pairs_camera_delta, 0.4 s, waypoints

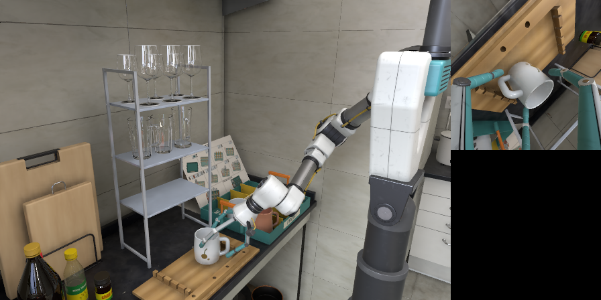R -37 321 1152, -62 68 41, -74 -68 1, 115, tips 0 -63 200, 56 32 200, -55 32 200. Base. Camera 746, 1 -95 -31

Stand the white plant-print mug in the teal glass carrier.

position x=-4 y=-43 z=-26 rotation rx=+2.5 ry=-7.6 rz=-9.4 grip=+1 thumb thumb_x=+0 thumb_y=+0 thumb_z=+0 index index_x=+0 index_y=+0 index_z=+0 middle middle_x=+0 middle_y=+0 middle_z=+0 | base forward=+0 left=+0 turn_left=+0.0
